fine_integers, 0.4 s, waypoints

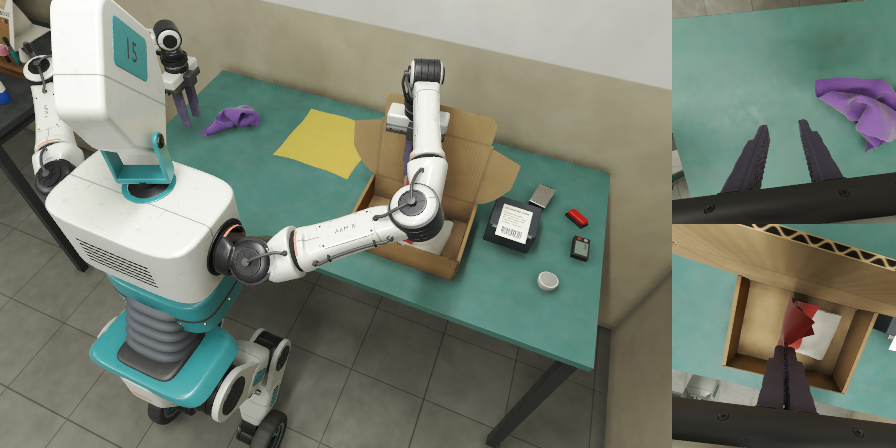R 461 -414 227, 0 0 -100, 12 -99 0, 3. L 497 266 138, 0 0 -100, 100 7 0, 40. Base. Camera -360 -579 1018, 58 25 -77, 40 -91 1
46112,-41438,22713,31334,1865,-49,263,49660,26576,13769,21372,23018,-33,4024,0,0,0

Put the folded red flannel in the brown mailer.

46093,-30022,12971,31395,1215,-36,0,49646,26567,13795,21369,23017,-34,4024,-6,0,1
